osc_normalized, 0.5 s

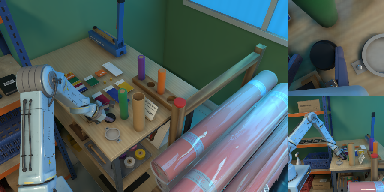R 502 318 24, 60 -22 -77, -34 -94 0, 66. Base. Camera 125 -365 917, 47 54 -69, 75 -66 0

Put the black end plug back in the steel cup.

[0.001, -0.002, 0.001, 0.000, 0.000, 0.000, -0.02, 0.000, 0.000, 0.000]
